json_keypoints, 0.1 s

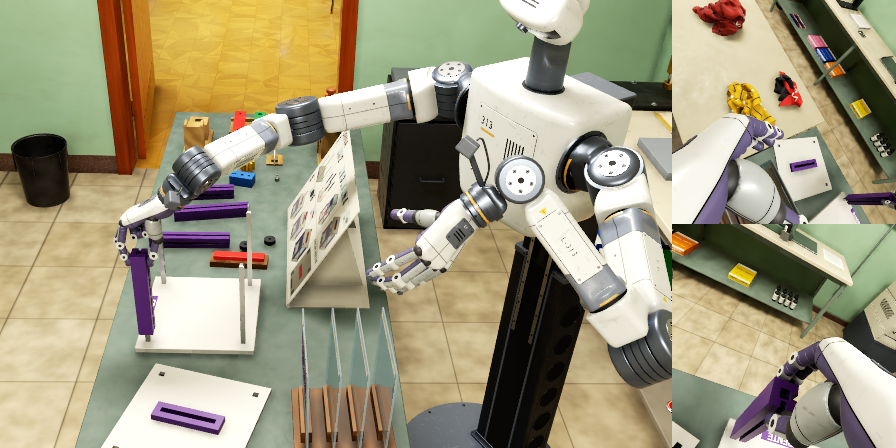R 777 -291 226, 15 12 -98, 79 -62 5, 25, tips 14 26 125, 24 64 126, 6 66 125, -10 43 56, -21 40 53. L 530 174 463, 37 -79 -49, -72 -57 39, 96, tips 15 12 123, 21 -106 124, 4 -106 125, -13 -107 122, -28 -104 102. Base. Camera 1145 944 1134, -47 -70 -54, -85 53 5
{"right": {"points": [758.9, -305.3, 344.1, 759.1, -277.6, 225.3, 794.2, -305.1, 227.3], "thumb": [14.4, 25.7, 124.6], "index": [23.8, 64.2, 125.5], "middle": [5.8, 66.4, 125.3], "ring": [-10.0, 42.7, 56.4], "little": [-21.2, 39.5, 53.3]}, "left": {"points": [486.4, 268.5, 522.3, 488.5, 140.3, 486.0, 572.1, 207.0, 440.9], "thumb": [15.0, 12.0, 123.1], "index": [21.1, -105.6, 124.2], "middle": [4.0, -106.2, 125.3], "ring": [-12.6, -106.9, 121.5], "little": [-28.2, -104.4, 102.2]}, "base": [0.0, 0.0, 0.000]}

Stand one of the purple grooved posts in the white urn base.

{"right": {"points": [758.4, -305.5, 324.4, 764.5, -282.3, 205.9, 788.1, -300.8, 207.3], "thumb": [15.9, 44.6, 119.6], "index": [22.1, 54.7, 122.7], "middle": [5.5, 57.6, 122.2], "ring": [-10.1, 42.8, 55.9], "little": [-20.6, 39.5, 53.7]}, "left": {"points": [486.1, 268.7, 522.4, 488.3, 140.5, 486.1, 571.9, 207.1, 441.0]}, "base": [0.1, 0.1, 0.000]}
